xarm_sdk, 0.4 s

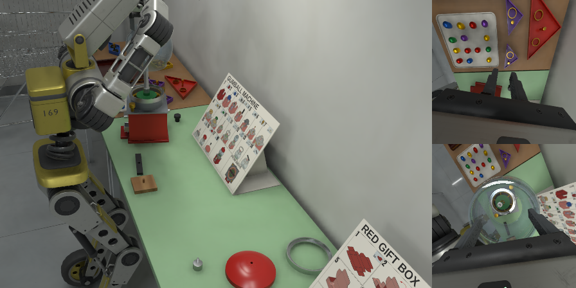R 312 148 443, 7 22 -97, 96 -28 0, 100. L 421 446 242, 0 0 -100, 97 -26 0, 26. Base. Camera -103 -1436 1024, 34 77 -54, 93 -38 5
right.set_servo_cartesian([311.7, 147.9, 442.8, 179.8, -13.6, 73.8])
right.set_gripper_position(771)
left.set_servo_cartesian([420.7, 446.0, 241.7, -179.9, -0.1, 75.1])
left.set_gripper_position(202)
base.move(0.0, 0.0, 0.0)

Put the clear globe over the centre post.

right.set_servo_cartesian([303.8, 166.9, 357.4, 179.7, -13.7, 76.3])
right.set_gripper_position(850)
left.set_servo_cartesian([420.7, 445.9, 241.3, -179.9, -0.1, 75.2])
base.move(0.1, 0.0, 0.0)
